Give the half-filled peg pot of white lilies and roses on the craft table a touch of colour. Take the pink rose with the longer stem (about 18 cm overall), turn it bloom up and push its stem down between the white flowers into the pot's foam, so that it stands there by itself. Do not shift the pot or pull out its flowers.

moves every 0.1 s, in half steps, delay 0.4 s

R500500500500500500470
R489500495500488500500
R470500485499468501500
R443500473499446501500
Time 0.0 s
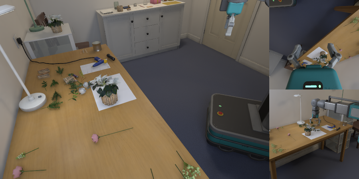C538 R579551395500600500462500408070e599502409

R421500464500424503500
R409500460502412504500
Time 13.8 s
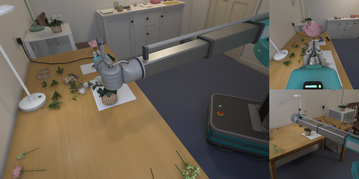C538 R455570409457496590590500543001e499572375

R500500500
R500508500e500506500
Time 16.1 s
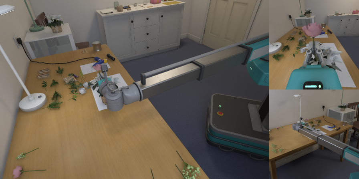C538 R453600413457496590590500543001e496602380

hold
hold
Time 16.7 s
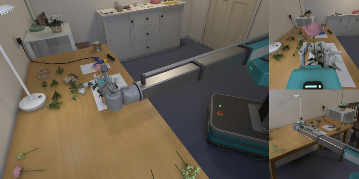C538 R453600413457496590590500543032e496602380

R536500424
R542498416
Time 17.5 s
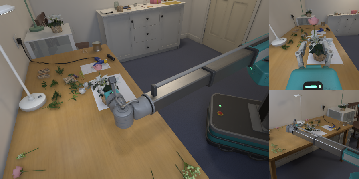C538 R464600389457496590590500543045e506602360

hold
hold
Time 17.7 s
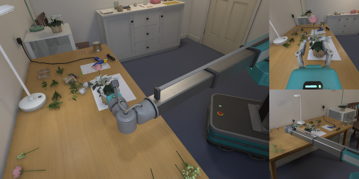C538 R466600385457496590590500543045e508602355

hold
hold
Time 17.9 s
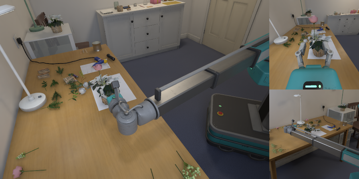C538 R466600384457496590590500543045e508602354

hold
hold
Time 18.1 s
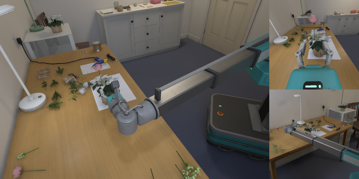C538 R466600385457496590590500543045e508602354

hold
hold
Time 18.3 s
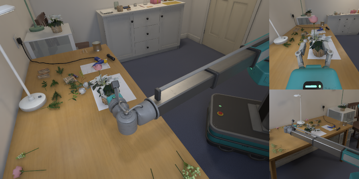C538 R466600385457496590590500543045e508602354

hold
hold
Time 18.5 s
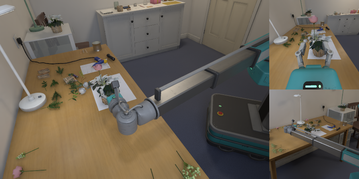C538 R466600385457496590590500543045e508602354

done
